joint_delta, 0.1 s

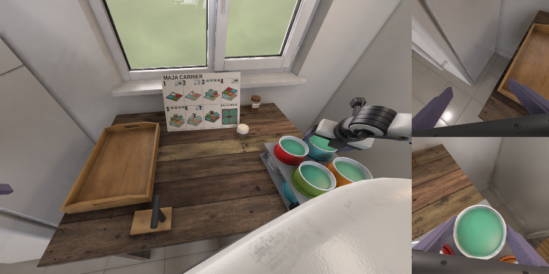R joints 73 117 -92 127 -130 63 82, 292 -616 127, 30 -48 -83, -84 -54 0, 104. L joints 41 83 -27 132 -114 92 65, 434 404 232, 48 21 -85, 39 -92 0, 128. Torso joints 336. Base. Camera 144 -34 546, 64 -29 -72, -41 -91 0

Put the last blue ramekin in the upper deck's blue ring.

R500500501501501502500515 B500500500
